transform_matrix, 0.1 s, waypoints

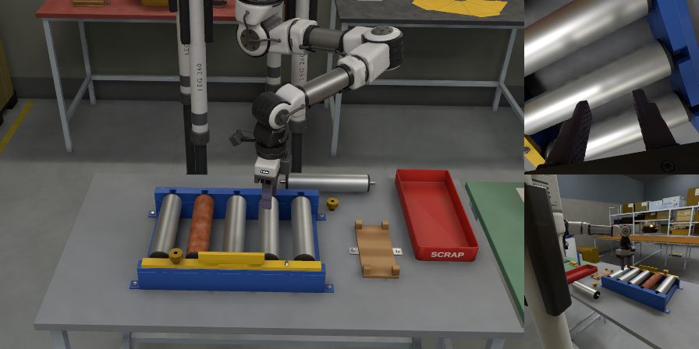R 686 -93 130, -1 0 -100, -88 47 1, 42. Base. Camera 1815 -417 989, -80 22 -56, 25 97 1
matrix: -0.469 -0.883 -0.007 0.686 -0.883 0.469 0.001 -0.093 0.002 0.007 -1.000 0.130; gripper: 0.042
base: 0.000 0.000 0.000

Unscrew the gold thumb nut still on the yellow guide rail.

matrix: -0.777 -0.630 0.002 0.708 -0.630 0.777 0.002 -0.145 -0.003 0.000 -1.000 0.132
base: 0.000 0.000 -0.001
